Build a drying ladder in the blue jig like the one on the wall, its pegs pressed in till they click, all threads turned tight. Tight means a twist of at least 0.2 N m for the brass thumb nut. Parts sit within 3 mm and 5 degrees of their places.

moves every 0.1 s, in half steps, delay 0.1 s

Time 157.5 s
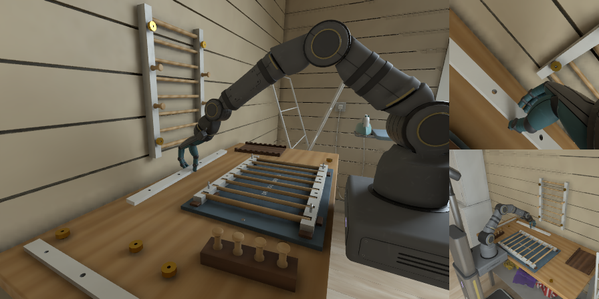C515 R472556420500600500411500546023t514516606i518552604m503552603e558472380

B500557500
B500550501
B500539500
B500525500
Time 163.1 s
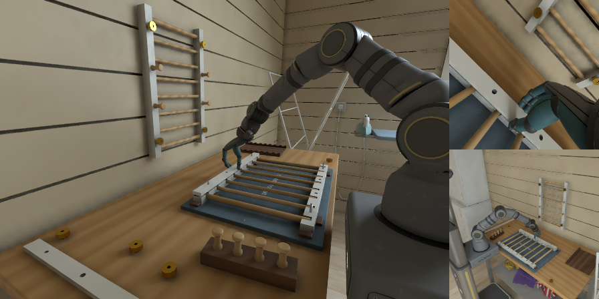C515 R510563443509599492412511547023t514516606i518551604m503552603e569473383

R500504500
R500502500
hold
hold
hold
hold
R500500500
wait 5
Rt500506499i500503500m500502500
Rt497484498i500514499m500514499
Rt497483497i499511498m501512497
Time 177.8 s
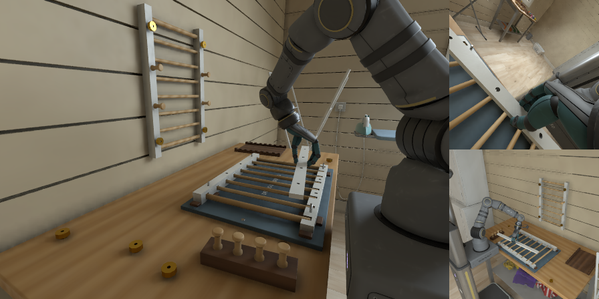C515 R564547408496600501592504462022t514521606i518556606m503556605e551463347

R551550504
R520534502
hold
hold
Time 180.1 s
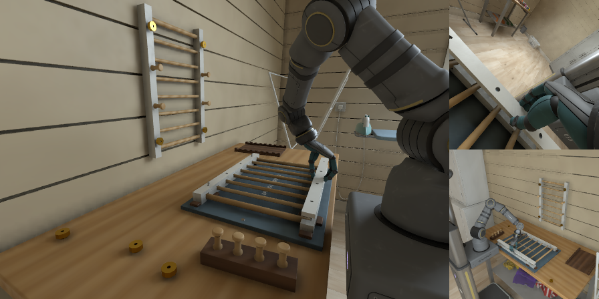C515 R576559409496600502590504456022t514521606i518556606m503557605e549466353

R499514501
R499512501
R501512501
R501512501
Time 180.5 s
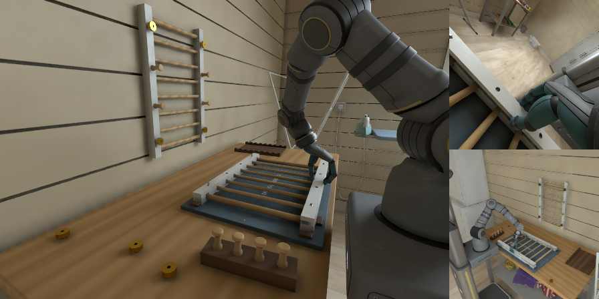C515 R576561409496600502590504456022t514521606i518556606m503557605e548468354

R500512500
R500510500
hold
R500498500
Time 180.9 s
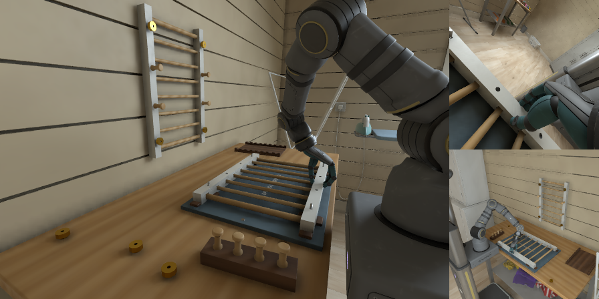C515 R576563409496600502590504456022t514521606i518556606m503556605e547469355

hold
hold
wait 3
Rt497493499i500507500m500507500
Rt496481498i500516499m500516499
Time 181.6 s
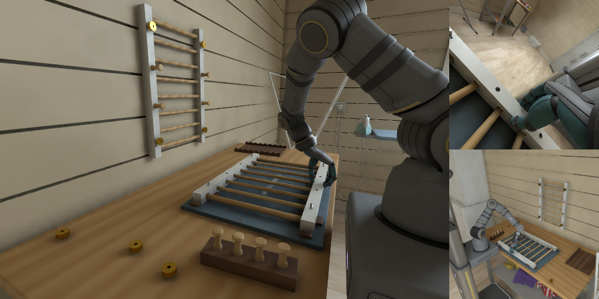C515 R576563409496600502590504456023t514521606i518556606m503557605e547469354

Ri499516499
Ri500512499m500511499
Rt499498499i501500500m500500501
Rt500505500i501495500m500496500
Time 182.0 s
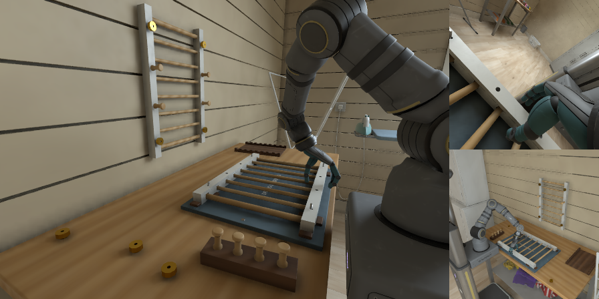C515 R576563409496600502590504456056t510504604i517573605m503572605e547469354

Rt500508501i500494501m500495501
Rm500497500
Rt500504500
Rm500499500
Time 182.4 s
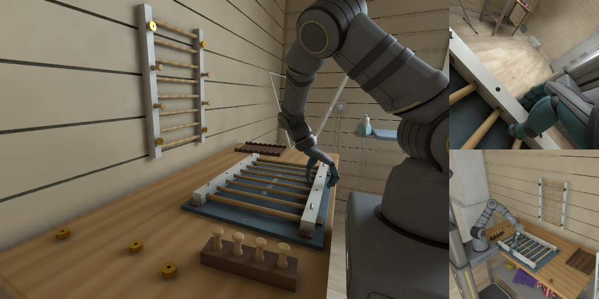C515 R576563409496600502590504456044t510511605i518567606m503567605e547469354

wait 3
R499484501
R499466501
R500454500
R500456500
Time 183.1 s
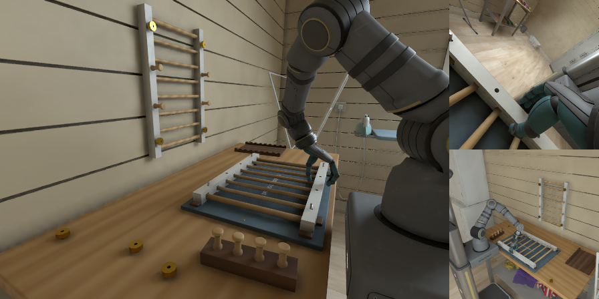C515 R576561409496600502590504456042t510512604i518566606m503567605e548467353

R500470500
hold
hold
hold
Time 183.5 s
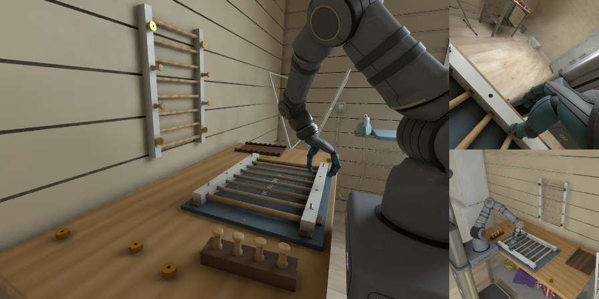C515 R576555409496600502590504456042t510512604i518566606m503567605e551464351

hold
Rt500498500i500503500m500501500
Rt501491501i501511501m500507501
Rt502483501i502515501m501515501
Rt502480499i502518498m502520500
Ri502512497m502516499
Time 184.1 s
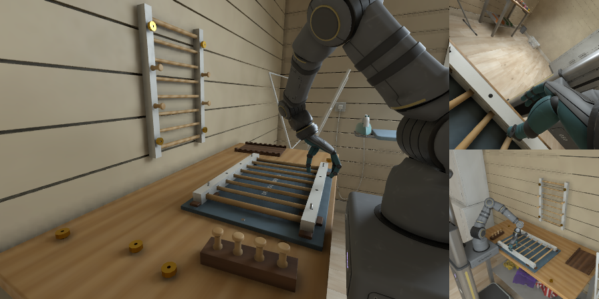C515 R576555409496600502590504456059t511504605i518577607m504573606e551464351

hold
hold
hold
R486492489t500502501i500499500m500498500
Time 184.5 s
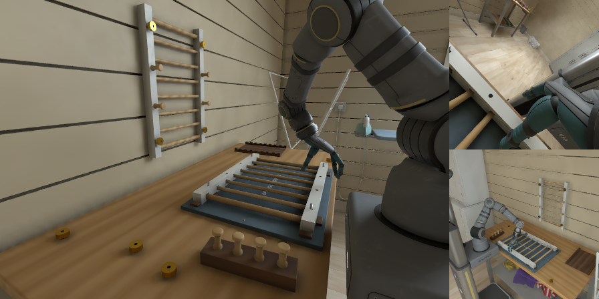C515 R576555409496600502590504456080t512490603i520585606m505589605e551464351

R468484473500496500500t500508501i500494500m500492500
R438480447500480500500t500511501i500491500m500488500
R414484425499460499500t500511501i500493499m500489500
R398490409499440499500t500509500i500493499m500488500
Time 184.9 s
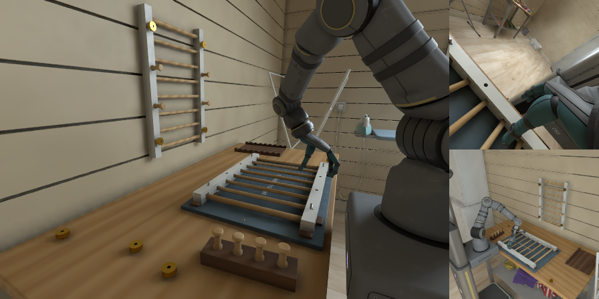C515 R569552402496600501593504462068t512497605i520577606m505580605e552462346

R394496405499428499500i500491499m500488500
R391498405499420499500t500503498i500490500m500488500
R391500405500418497500t500507499i500489500m500489500
R391500405500418497500t500511500i500495500m500495500
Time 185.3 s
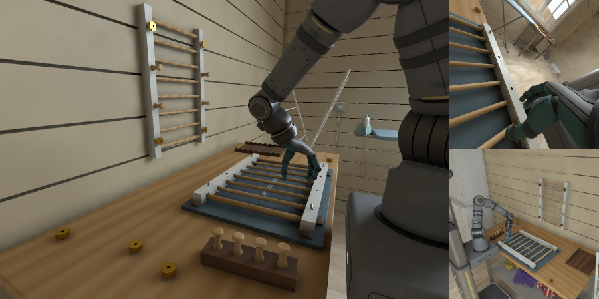C515 R549551385497600500600503508048t513506605i520567605m505566606e560456331

R391500405500418497500t500507500m500499500
R391500405499418499500t501511499i500494499m500493498
R391500405500418500500t500501500i500498500m500498500
R393502407500418500500t500501500m500499500
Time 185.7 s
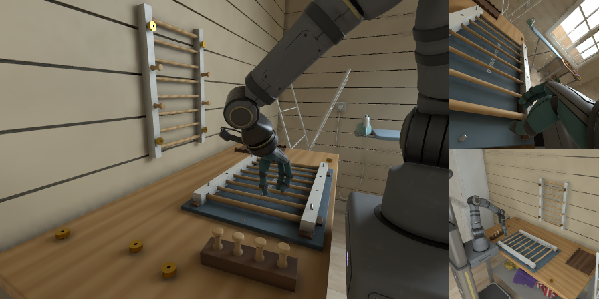C515 R529551367500600499582501557030t513517604i520560605m505559605e564456322

R393502407500420500500t501515497i499493499m500494498
R393506407500430500500t500502500i500501500m500501500
R397512411500444500500
R420520430500466500500
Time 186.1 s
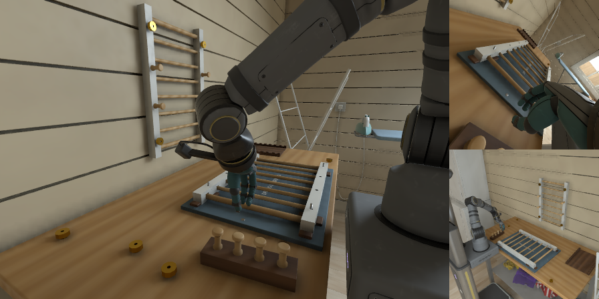C515 R509552349500600500546500589022t513523604i520558605m505557604e563459314

R446524455
R473518480
hold
hold
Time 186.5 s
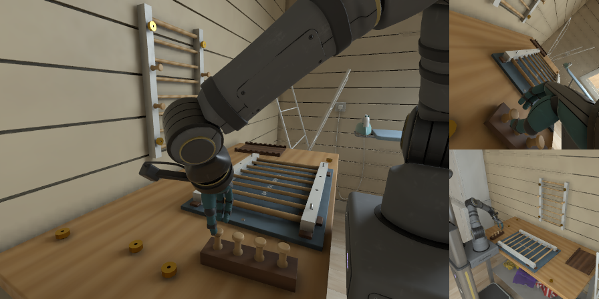C515 R499556340501600500536499593029t513519604i520561605m505560605e557465309

hold
hold
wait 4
R502498504
hold
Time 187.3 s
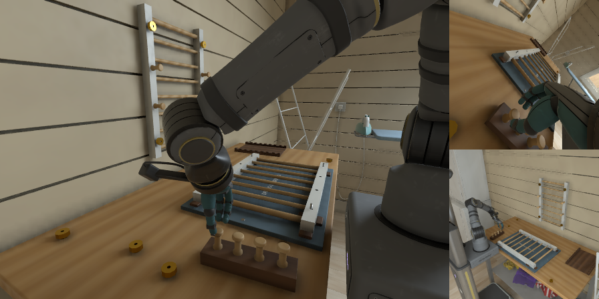C515 R499556340500600500536500593029t513519604i520561605m505560605e557465309

hold
R500500503
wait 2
R500512503
R499524501499498501500
R499534501
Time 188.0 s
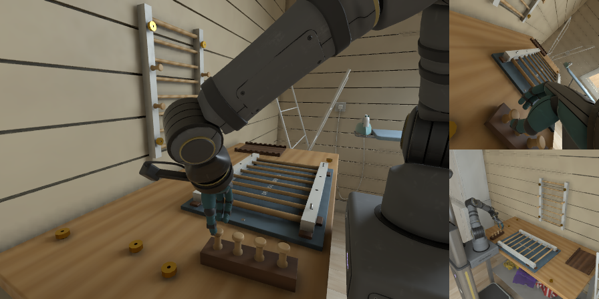C515 R499556340500600500536500593029t513519604i520561605m505560605e557465309

R500534500
R500528503
R500518503
R500508503
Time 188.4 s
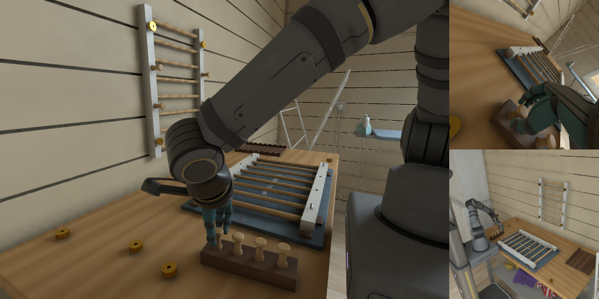C515 R499562340500600500535500594029t513519604i520561605m505560605e555468307

hold
hold
hold
Rt500504500i500496500m500495500
hold
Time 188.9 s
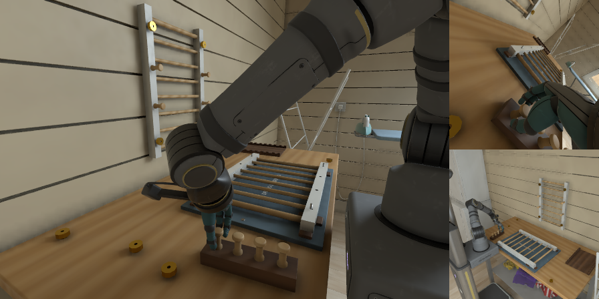C515 R499563340500600500535500594029t513519604i520561605m505560605e554468307

Rt500504500i500495500m500495500
Rt500504500i500495500m500495500
Ri500496500m500495500
Rt500503500i500495500m500495500
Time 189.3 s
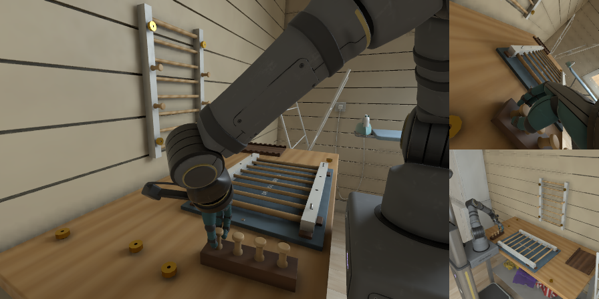C515 R499563340500600500535500594016t513524604i520554605m505553605e554468307

Rt500503500i500495500m500495500
Rt500504500i500495500m500495500
Rt500504500i500495500m500495500
Rt500504500i500495500m500495500
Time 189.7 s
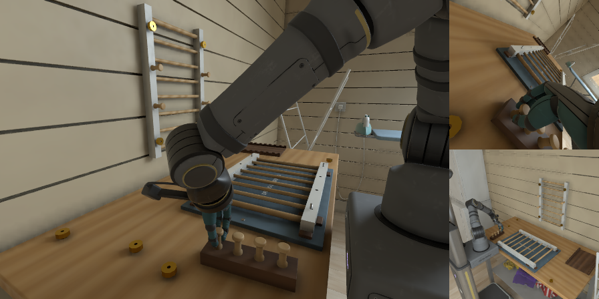C515 R499563340500600500535500594009t513527604i520549605m505548605e554468307

Rt500499500i500495500m500500499
Rt500503499i500499499m500498499
Rt500508498i499498499m500497498
Ri499499499
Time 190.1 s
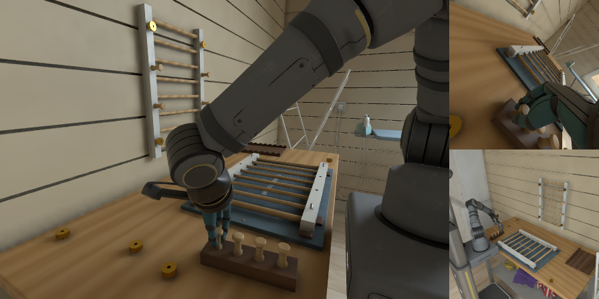C515 R499563340500600500535500594007t513527605i520546605m506546605e554468307

Rt500507498i499498499
hold
hold
R500494503m499496499
R500486503
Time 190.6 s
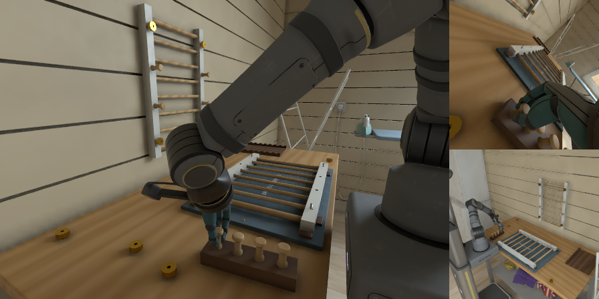C515 R499563340500600500535500594006t513528604i520547605m506546605e554468307

R500466503
R500444508
R502422532
R505416565
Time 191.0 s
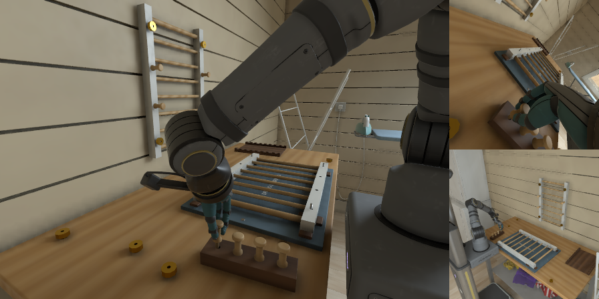C515 R499558341500600500535500594005t513528604i520547605m505546606e556466308

R509434602500496500500
R509460627501492499500i499496499
R510484641501488499500
R510494644500488500500m500496498
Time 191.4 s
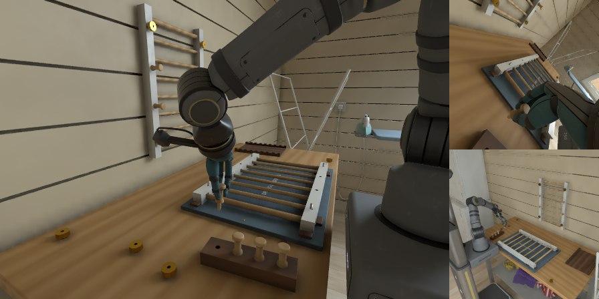C515 R500546356500600499533501594005t513528604i520547605m505546606e561459316

R510500644500488500500t500507498
R510500644500488500500t500508498
R510500644500488500500
R510498644501486501500
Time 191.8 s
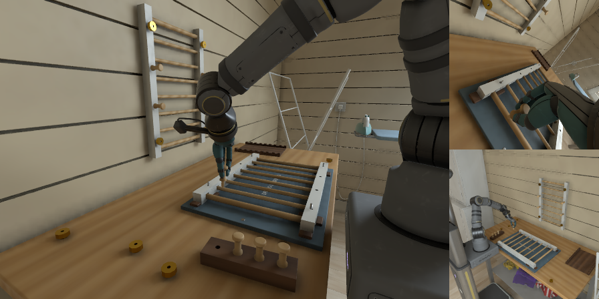C515 R502545383501600499526501597005t513528604i520547605m505546606e557459325

R510498644501486501500
R510500644501488501500
R508508643500490500500
R508518634500492500500
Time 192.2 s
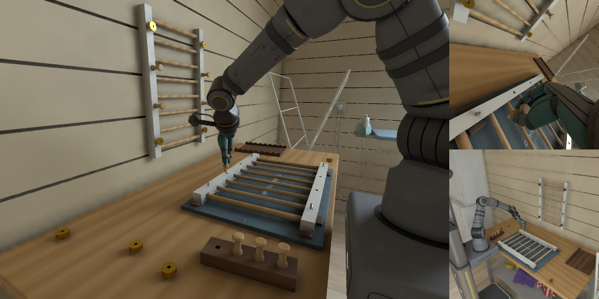C515 R504545409501600499518501598005t513528604i520547605m505546606e552461335

R506532599
R503540555501498501500
R501532520
hold
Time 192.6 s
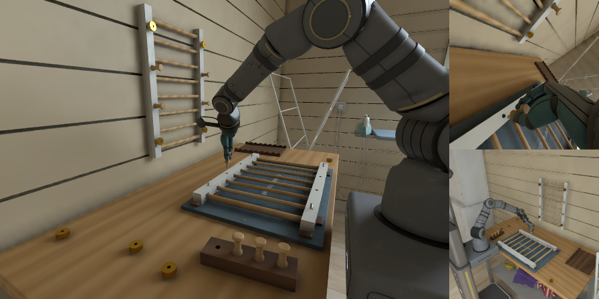C515 R505550429501600499514501599005t513528604i520547605m505546606e546467347

R499504501
hold
hold
hold
hold
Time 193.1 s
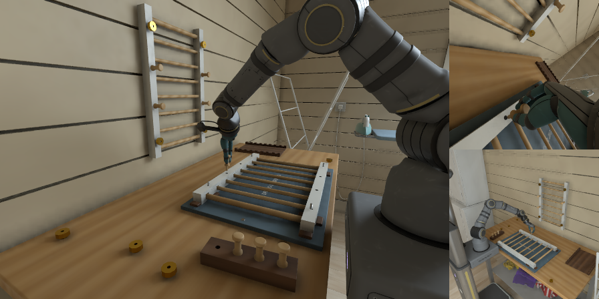C515 R505552429501600500514500599005t513528604i520547605m505546606e545469347

hold
hold
R501500499
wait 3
R499500501
R497504500501500499500
R496508499501498496500
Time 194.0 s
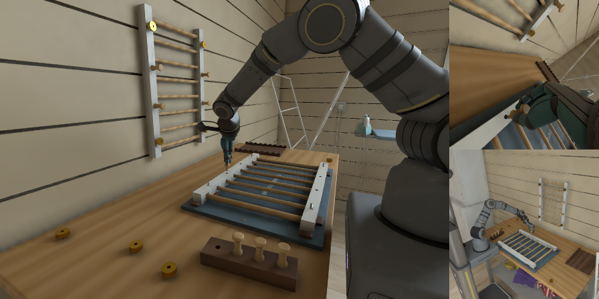C515 R505552429501600500514500599005t513528604i520547605m505546606e545468347

R496510499501498496500
R499510501
R500510503
R501510501
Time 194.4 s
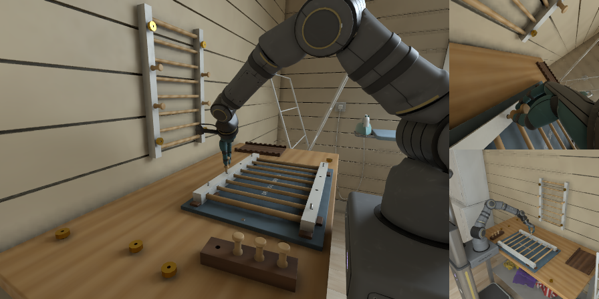C515 R504554429503600500513499599005t513528604i520547605m505546606e544470347

R500510500
R500512500
R500514500
R500516500
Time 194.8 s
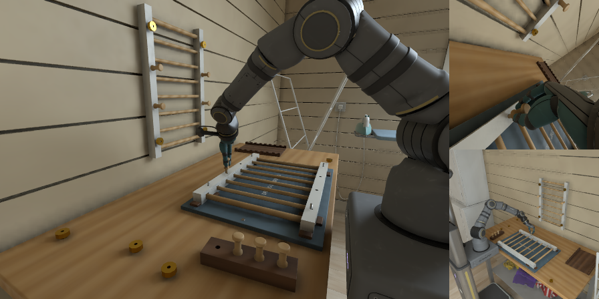C515 R504555429503600501513499599005t513529604i520547605m505545605e543471347

R499500501
R499496501
hold
hold
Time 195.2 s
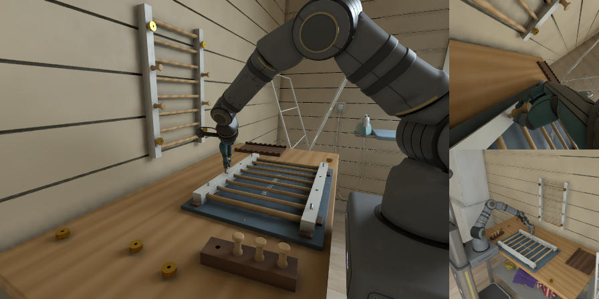C515 R504556429503600500513499599005t512529604i520547606m505545605e543471347

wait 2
R500500500t500509497i499494497
R500504500t500510497i499493497m500496498
R500508500
R500512500t501510497
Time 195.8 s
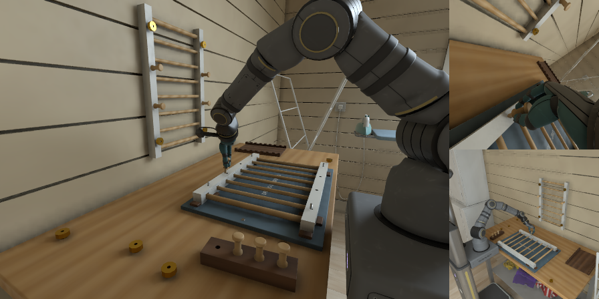C515 R504556429503600501513499599004t512529604i520547605m505545605e543471347

R500514500t502511497m500495498
R500518500t502513495i498493497m500494497
R500520500t503514495i498492497m499493497
R499524499t504514495m499492496
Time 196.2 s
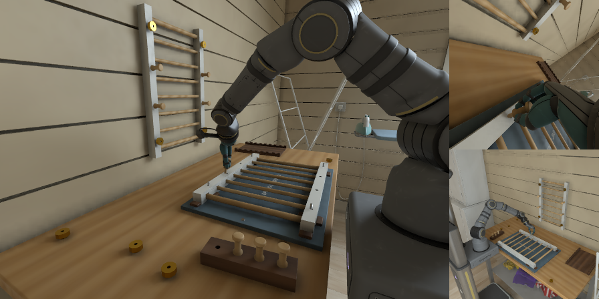C515 R505556429503600501513499599003t510530604i520547605m506546606e542471347

R497526497
R497526497t505513496
hold
hold
